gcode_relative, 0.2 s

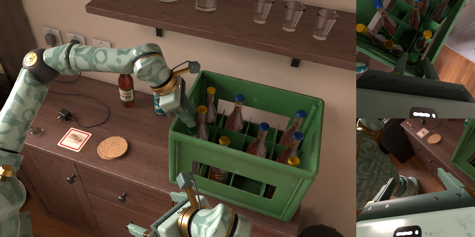R 446 -8 1114, -34 69 -64, 93 34 -12, 110. L 639 216 1118, 46 -23 -86, -45 -89 -1, 41. Camera 353 -314 1750, 29 62 -73, 91 -41 1

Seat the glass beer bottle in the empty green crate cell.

T2 G91 G1 X-10.6 Y5.3 Z24.1 A-3.2 B-6.1 C-0.3 S50.9
